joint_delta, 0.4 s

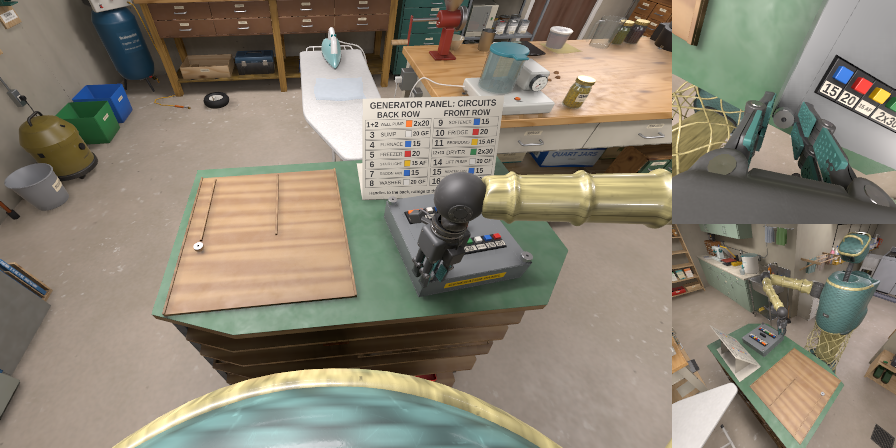R joints 103 61 66 136 -94 -77 54, 511 -223 972, 0 0 -100, 34 -94 0, 33. Torso joints 718. Base. Head -1 48. Camera 129 -2 1564, 67 -1 -74, -2 -100 0

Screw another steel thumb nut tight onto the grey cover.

R505499492502496505037500 T501 B500500500
